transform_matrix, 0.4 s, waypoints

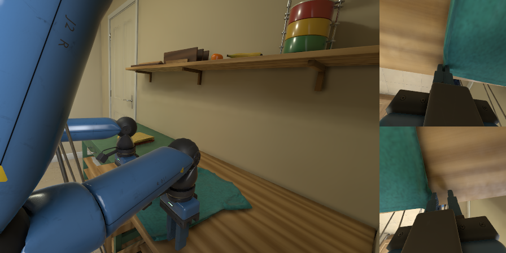R 250 -159 29, 0 0 -100, 0 -100 0, 25. L 243 153 25, 0 0 -100, 0 -100 0, 4. Base. Camera 6 -446 397, 65 73 -21, 75 -65 8
right matrix: 1.000 0.002 0.003 0.250 0.002 -1.000 0.001 -0.159 0.003 -0.001 -1.000 0.029; gripper: 0.025
left matrix: 1.000 0.003 -0.002 0.243 0.003 -1.000 -0.004 0.153 -0.002 0.004 -1.000 0.025; gripper: 0.004
base: 0.000 0.000 0.000

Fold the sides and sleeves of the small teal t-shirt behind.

right matrix: 1.000 0.002 0.009 0.267 0.002 -1.000 0.000 -0.150 0.009 0.000 -1.000 0.062; gripper: 0.028
left gripper: 0.006
